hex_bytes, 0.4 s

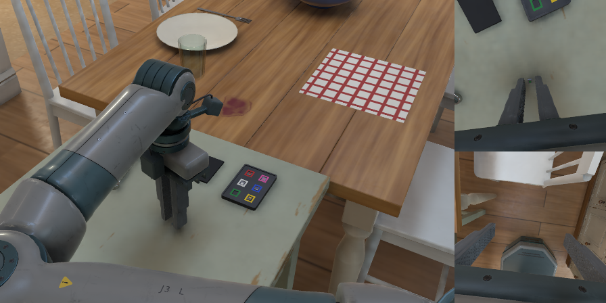R 642 468 656, 0 100 0, 88 0 -47, 128. L -80 645 595, 0 100 0, 73 0 -68, 19. Camera 666, 1 64 77, 100 -2 0

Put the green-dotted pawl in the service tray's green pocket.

8008028008008008010008057FF837800800801DA7
